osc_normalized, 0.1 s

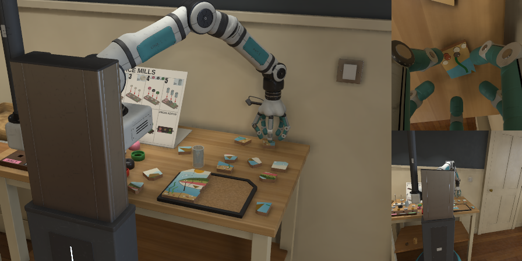R 598 -388 49, -1 -1 -100, 44 -90 1, 60, tips 0 -39 146, 36 -12 146, 22 31 146, -22 30 147, -36 -12 147. Base. Camera -1038 -728 781, 85 34 -40, 37 -93 -1

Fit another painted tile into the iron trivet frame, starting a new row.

[0.002, 0.010, -0.005, 0.000, 0.000, 0.000, 0.23, 0.000, 0.000, 0.000, 0.000, 0.000, 0.000, 0.000, 0.000, 0.000, 0.000, 0.000, 0.000, 0.000, 0.000, 0.000, 0.000, 0.000, 0.000]
